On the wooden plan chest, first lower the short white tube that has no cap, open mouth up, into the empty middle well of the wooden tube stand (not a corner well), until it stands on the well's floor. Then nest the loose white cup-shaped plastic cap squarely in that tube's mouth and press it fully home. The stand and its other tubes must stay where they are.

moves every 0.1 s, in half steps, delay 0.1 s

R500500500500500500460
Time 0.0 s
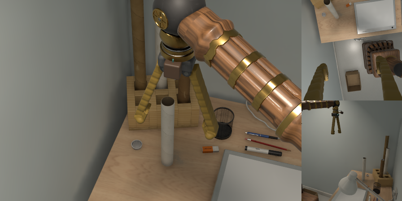C548 R507721432500600500596500471140

R500504504500500500460
R500512515502498499460
R501526532504494500500
R500540552508492499500
R498554568510490498460
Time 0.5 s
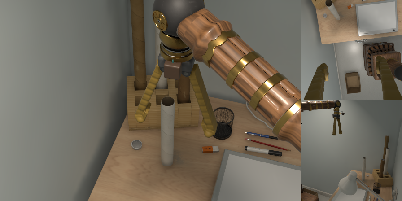C548 R507727438500600503597500474132

R498564579513488499460
R499568585513486499460
R499566585514486498500
R497566586514486498500
R499566585515486500500
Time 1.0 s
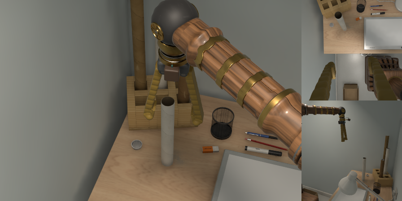C548 R507744460501599512599501486088

R499568585515488500500
R499566585514488498500
R496568584514488498500
R498568583513488499500
R498568583513490499500
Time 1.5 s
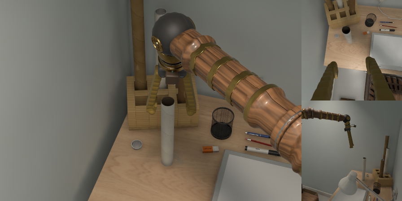C548 R506763483500597523600501498084

R498570583511490500500
R498570583511492500500
R498570583509494501500
R498566577508494499500
R498562572
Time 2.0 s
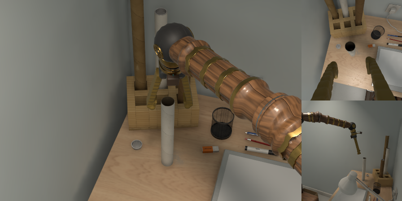C548 R506782505498596529600500505084

R498552557504498500500
R498534538
R499516518
hold
R501500502
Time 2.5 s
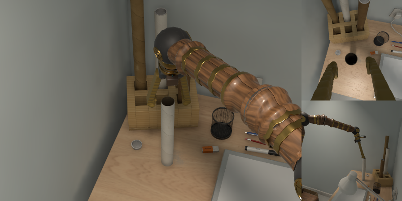C548 R505790514498595531600500506084

hold
R500500500500500500480
R500506500
R500516504
R500534511
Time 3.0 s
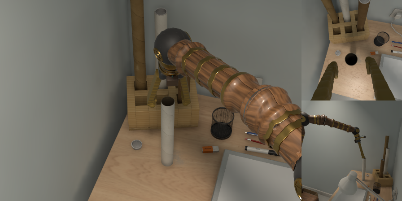C548 R505792515498595531600500506076

R499554518
R499564522
R499562522
R500552515
R500538511500500500475
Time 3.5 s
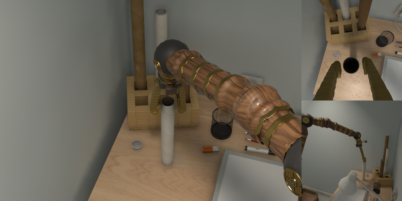C548 R505807520498595530600500506064

R500520506
R499508503
R500502500
hold
R500500500
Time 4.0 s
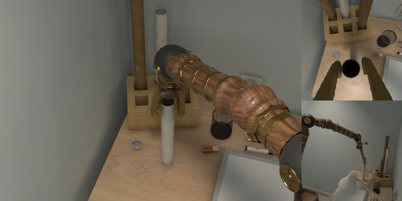C548 R505810521498595531600500506054

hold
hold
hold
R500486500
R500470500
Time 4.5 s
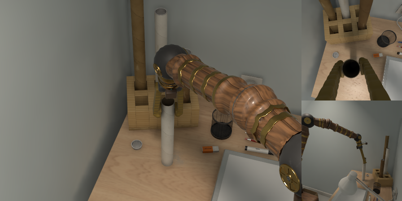C548 R505809521498595531600500506043

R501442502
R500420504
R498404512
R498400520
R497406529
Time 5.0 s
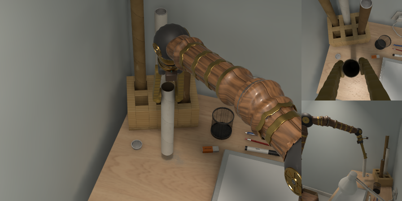C548 R505788523498595530600500506041

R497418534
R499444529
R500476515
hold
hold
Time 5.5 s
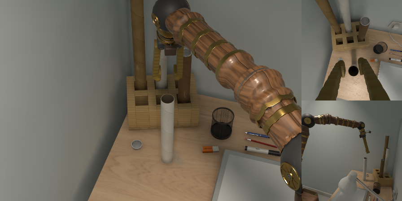C548 R504776529498595530600500506039

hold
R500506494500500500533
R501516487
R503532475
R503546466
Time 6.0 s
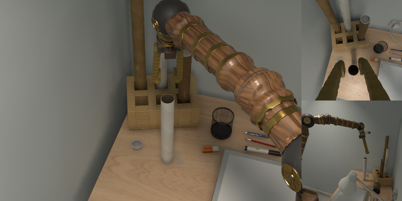C548 R504780526498595530600500506047

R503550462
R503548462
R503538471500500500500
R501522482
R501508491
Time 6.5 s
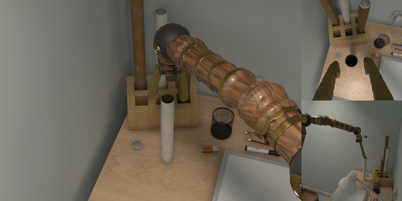C548 R505791518498595531600500506072

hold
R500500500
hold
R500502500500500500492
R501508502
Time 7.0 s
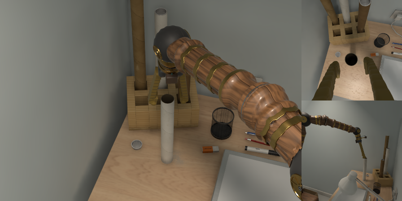C548 R505791518498595531600500506072

R500520506
R500540515
R498556520
R500564520
R499558518
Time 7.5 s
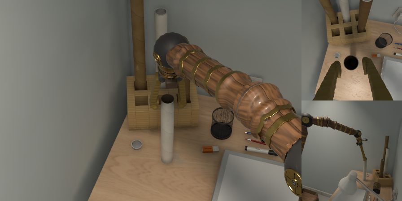C548 R505803521498595531600500506064

R499542513
R499528509500500500473
R500516504
R499508503
hold
